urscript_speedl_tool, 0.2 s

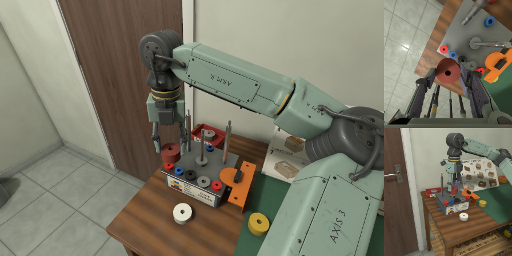R -58 330 379, 0 100 0, 100 0 4, 52. Base. Head 22 35. Camera 544, 0 58 82, 100 0 0

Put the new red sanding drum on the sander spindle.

speedl(in_tool([0.107, 0.163, -0.167, 0.00, 0.00, 0.00]), a=5)
rq_move(159)
set_base([0.000, 0.000, 0.00])
set_head([0.00, 0.00])
